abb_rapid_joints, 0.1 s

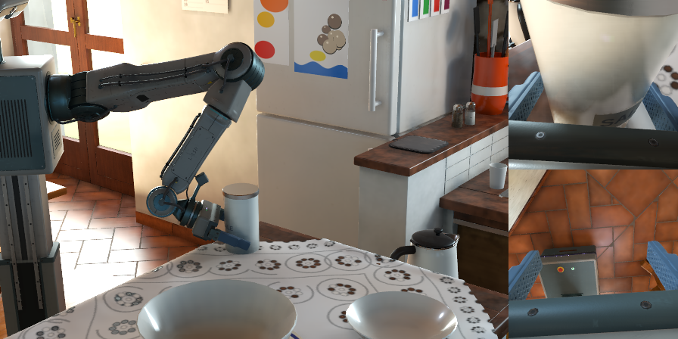R joints 48 0 68 0 -116 0, 725 -239 1084, 0 0 -100, 0 -100 0, 110. L joints -52 114 129 33 -101 -20, 348 611 1133, 9 91 -41, 100 -10 0, 102. Torso joints 915. Camera 2018 514 1851, -95 7 -32, 8 100 -2
T_ROB_R: MoveAbsJ [48.0,0.0,67.7,0.0,-115.6,0.0], vmax, fine, tool0;
T_ROB_R: g_MoveTo 110.0;
T_ROB_L: MoveAbsJ [-51.6,113.9,129.3,33.1,-100.7,-20.1], vmax, fine, tool0;
T_ROB_L: g_MoveTo 101.9;
Set_torso [915.3];

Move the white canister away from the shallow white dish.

T_ROB_L: MoveAbsJ [-52.7,116.2,129.9,34.7,-100.3,-17.6], vmax, fine, tool0;
T_ROB_L: g_MoveTo 109.9;
